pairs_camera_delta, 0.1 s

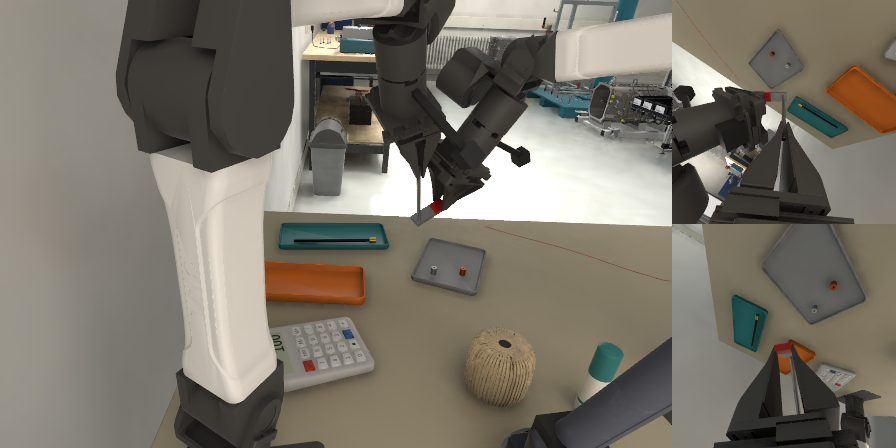R 177 -38 713, -47 71 52, 51 70 -50, 19. L 114 -73 595, 17 52 84, -93 36 -3, 5. Camera 425, 3 -88 -47

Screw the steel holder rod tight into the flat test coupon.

R: position x=+0 y=+0 z=+0 rotation rx=+0.0 ry=+0.1 rz=+0.0 grip=-10 | L: position x=-1 y=+0 z=+0 rotation rx=+4.5 ry=+12.9 rz=+21.5 grip=-5
